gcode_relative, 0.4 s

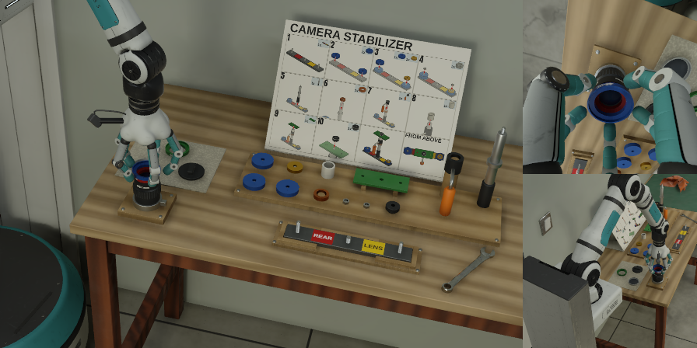R 592 -37 905, 0 0 -100, 45 89 0, 64, tips 0 -40 147, 39 -13 146, 24 32 146, -24 33 146, -38 -13 147. Camera 1318 -1266 2001, -28 74 -61, 92 40 5

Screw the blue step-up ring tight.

G91 G1 X0.1 Y0.1 Z0.2 A0.0 B0.1 C18.3 S51.3
M100 (thumb) 0.0 4.7 0.0
M100 (index) -5.0 1.2 0.0
M100 (middle) -1.8 -2.7 0.1
M100 (ring) 2.8 -4.8 0.0
M100 (little) 5.3 1.9 0.0
